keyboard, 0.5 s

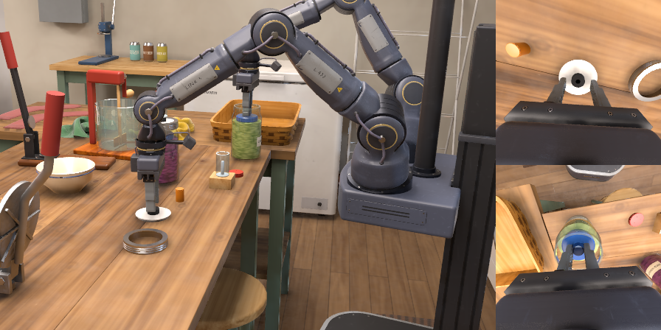R 8 381 1798, 0 100 0, -23 0 -97, 21. L -208 495 1291, 0 100 0, 1 0 -100, 47. Base. Camera 530, 1 29 96, 100 -3 0

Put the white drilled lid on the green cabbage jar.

R> x8 L> f12 x5
